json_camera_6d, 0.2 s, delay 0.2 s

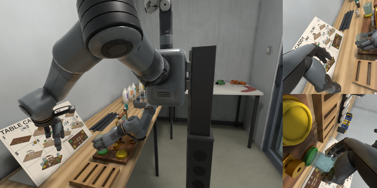R -223 268 784, -72 31 62, -52 35 -78, 45, tips 17 15 123, 26 76 124, 6 76 125, -15 74 121. L -331 190 572, 7 96 27, 46 21 -86, 72, tips 17 -2 123, 28 -90 125, 6 -91 124, -13 -40 66. Base. Camera 545, -6 -96 -27
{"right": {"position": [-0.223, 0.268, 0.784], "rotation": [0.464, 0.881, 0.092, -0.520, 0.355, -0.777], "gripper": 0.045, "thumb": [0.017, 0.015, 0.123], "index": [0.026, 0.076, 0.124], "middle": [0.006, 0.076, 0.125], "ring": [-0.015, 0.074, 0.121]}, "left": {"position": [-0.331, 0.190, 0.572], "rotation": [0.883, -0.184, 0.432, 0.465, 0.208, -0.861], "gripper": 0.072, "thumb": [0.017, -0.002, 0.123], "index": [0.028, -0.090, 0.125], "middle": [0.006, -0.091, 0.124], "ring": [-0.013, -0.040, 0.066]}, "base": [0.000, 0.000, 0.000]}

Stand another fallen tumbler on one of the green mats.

{"right": {"position": [-0.222, 0.277, 0.787], "rotation": [0.465, 0.881, 0.091, -0.520, 0.355, -0.777], "gripper": 0.031, "thumb": [0.019, 0.035, 0.120], "index": [0.026, 0.064, 0.122], "middle": [0.006, 0.070, 0.123], "ring": [-0.016, 0.072, 0.121]}, "left": {"position": [-0.332, 0.190, 0.572], "rotation": [0.883, -0.184, 0.432, 0.465, 0.208, -0.861], "gripper": 0.073, "thumb": [0.017, -0.002, 0.123], "index": [0.028, -0.091, 0.125], "middle": [0.006, -0.092, 0.124], "ring": [-0.013, -0.040, 0.067]}, "base": [0.000, 0.000, 0.000]}
